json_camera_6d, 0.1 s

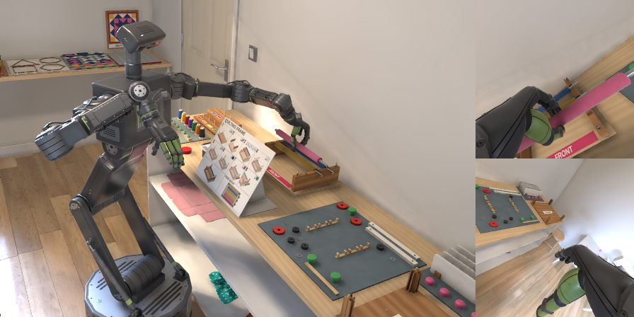R -228 -3 1533, -6 90 43, 81 30 -50, 96, tips 15 -12 123, 21 106 124, 4 106 125, -13 107 122, -28 104 102. L 267 -63 2069, -6 90 44, -88 16 -45, 23, tips 15 -24 124, 24 -62 126, 6 -62 126, -10 -43 56, -22 -42 51. Base. Camera 1857, 6 -90 -44
{"right": {"position": [-0.228, -0.003, 1.533], "rotation": [0.583, -0.323, 0.746, 0.811, 0.296, -0.505], "gripper": 0.096, "thumb": [0.015, -0.012, 0.123], "index": [0.021, 0.106, 0.124], "middle": [0.004, 0.106, 0.125], "ring": [-0.013, 0.107, 0.122], "little": [-0.028, 0.104, 0.102]}, "left": {"position": [0.267, -0.063, 2.069], "rotation": [0.477, 0.415, -0.775, -0.877, 0.162, -0.453], "gripper": 0.023, "thumb": [0.015, -0.024, 0.124], "index": [0.024, -0.062, 0.126], "middle": [0.006, -0.062, 0.126], "ring": [-0.010, -0.043, 0.056], "little": [-0.022, -0.042, 0.051]}, "base": [0.000, 0.000, 0.000]}

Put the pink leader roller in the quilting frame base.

{"right": {"position": [-0.228, -0.002, 1.532], "rotation": [0.583, -0.326, 0.744, 0.811, 0.297, -0.505], "gripper": 0.096, "thumb": [0.015, -0.012, 0.123], "index": [0.021, 0.106, 0.124], "middle": [0.004, 0.106, 0.125], "ring": [-0.013, 0.107, 0.122], "little": [-0.028, 0.104, 0.102]}, "left": {"position": [0.267, -0.064, 2.068], "rotation": [0.477, 0.418, -0.773, -0.877, 0.164, -0.452], "gripper": 0.008, "thumb": [0.016, -0.040, 0.121], "index": [0.023, -0.054, 0.123], "middle": [0.006, -0.055, 0.123], "ring": [-0.010, -0.042, 0.056], "little": [-0.021, -0.042, 0.051]}, "base": [-0.017, 0.021, 0.000]}
